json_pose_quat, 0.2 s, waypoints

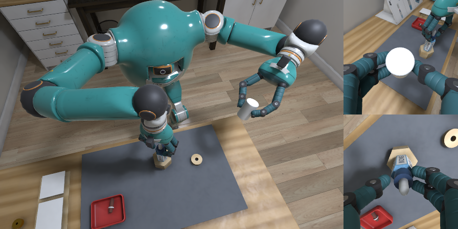R 520 -152 969, 1 0 -100, 64 77 1, 28, tips 0 -23 145, 12 23 146, -12 22 147. L 551 102 1096, 35 -79 -51, -92 -40 0, 25, tips 0 22 145, 12 -20 146, -12 -21 146. Base. Camera 744 -187 1496, -52 18 -84, 35 94 -1
{"right": {"position": [0.520, -0.152, 0.969], "rotation": [0.002, 0.341, 0.940, 0.003], "gripper": 0.028, "thumb": [0.000, -0.023, 0.145], "index": [0.012, 0.023, 0.146], "middle": [-0.012, 0.022, 0.147]}, "left": {"position": [0.551, 0.102, 1.096], "rotation": [0.270, 0.727, -0.476, 0.415], "gripper": 0.025, "thumb": [0.000, 0.022, 0.145], "index": [0.012, -0.020, 0.146], "middle": [-0.012, -0.021, 0.146]}, "base": [0.000, 0.000, 0.000]}

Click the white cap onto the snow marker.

{"right": {"rotation": [0.002, 0.349, 0.937, -0.002], "gripper": 0.023, "thumb": [0.000, -0.019, 0.145], "index": [0.012, 0.019, 0.146], "middle": [-0.012, 0.018, 0.147]}, "left": {"gripper": 0.010, "thumb": [0.000, -0.002, 0.135], "index": [0.012, 0.001, 0.138], "middle": [-0.012, -0.002, 0.140]}}
